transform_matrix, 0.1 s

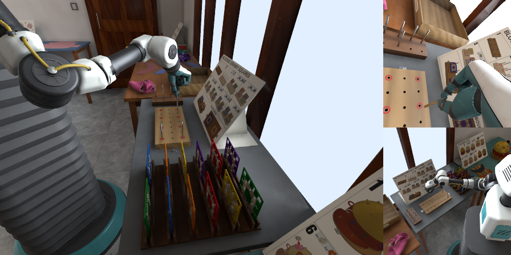R 466 -386 148, 7 1 -100, 97 22 7, 0, tips 15 37 124, 16 53 126, 6 44 64, -10 42 58, -22 41 52. Base. Camera -79 -847 445, 68 48 -56, 59 -81 3
matrix: -0.224 0.972 0.067 0.466 0.975 0.224 0.015 -0.386 -0.001 0.069 -0.998 0.148; gripper: 0.000; thumb: 0.015 0.037 0.124; index: 0.016 0.053 0.126; middle: 0.006 0.044 0.064; ring: -0.010 0.042 0.058; little: -0.022 0.041 0.052
base: 0.000 0.000 0.000

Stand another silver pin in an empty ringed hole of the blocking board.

matrix: -0.257 0.964 0.063 0.434 0.966 0.257 0.018 -0.423 0.001 0.065 -0.998 0.148; thumb: 0.016 0.045 0.122; index: 0.018 0.046 0.123; little: -0.021 0.040 0.052
